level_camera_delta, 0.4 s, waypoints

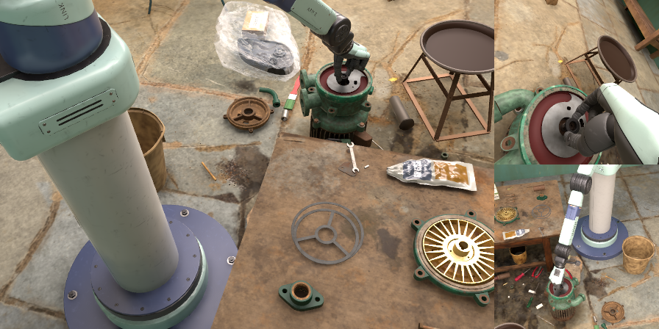R 220 869 1034, -5 100 -4, 75 7 65, 12, tips 16 27 125, 15 62 125, 6 45 63, -10 43 56, -22 42 51. Camera 1187, -5 77 64, 100 6 0

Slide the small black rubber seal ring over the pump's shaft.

R499502500500500500488t501527491i503481494m500500500r500500500l500500500
